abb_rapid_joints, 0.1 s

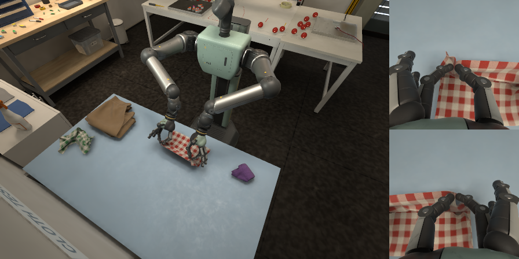R joints 98 17 -106 87 -64 -30 -111, 712 -62 905, 64 -3 -77, -4 -100 1, 1, tips 0 -8 146, 23 80 144, 0 10 148, -23 80 144. L joints 106 28 -119 94 -50 -22 -119, 714 141 903, 62 -2 -78, -4 -100 -1, 1, tips 0 10 146, 23 -80 144, 0 -8 148, -23 -80 144. Torso joints 668. Base. Camera 1146 393 1824, -53 -29 -80, -48 87 0
T_ROB_R: MoveAbsJ [98.0,17.4,-106.1,87.0,-63.5,-29.5,-111.1], vmax, fine, tool0;
T_ROB_R: g_MoveTo 0.6;
T_ROB_R: Set_thumb [0.0,-8.1,145.8];
T_ROB_R: Set_index [23.0,79.8,144.4];
T_ROB_R: Set_middle [0.0,10.2,147.5];
T_ROB_R: Set_ring [-23.0,80.1,144.2];
T_ROB_L: MoveAbsJ [105.9,27.7,-118.9,94.2,-50.2,-22.3,-118.7], vmax, fine, tool0;
T_ROB_L: g_MoveTo 0.8;
T_ROB_L: Set_thumb [0.0,10.0,146.0];
T_ROB_L: Set_index [23.0,-80.0,143.9];
T_ROB_L: Set_middle [0.0,-8.5,147.7];
T_ROB_L: Set_ring [-23.0,-80.2,143.9];
Set_torso [668.4];
Set_base [0.0,0.0,0.0];

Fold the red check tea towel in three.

T_ROB_R: MoveAbsJ [98.3,18.6,-106.3,92.4,-64.9,-33.4,-107.2], vmax, fine, tool0;
T_ROB_R: g_MoveTo 0.0;
T_ROB_R: Set_thumb [0.0,0.2,142.5];
T_ROB_R: Set_index [23.0,79.6,144.5];
T_ROB_R: Set_middle [0.0,-2.0,142.7];
T_ROB_R: Set_ring [-23.0,80.0,144.3];
T_ROB_L: MoveAbsJ [106.6,29.8,-119.4,100.1,-49.9,-27.8,-116.6], vmax, fine, tool0;
T_ROB_L: g_MoveTo 0.0;
T_ROB_L: Set_thumb [0.0,0.7,141.8];
T_ROB_L: Set_index [23.0,-80.1,143.9];
T_ROB_L: Set_middle [0.0,4.6,142.4];
Set_base [0.1,-0.1,0.0];
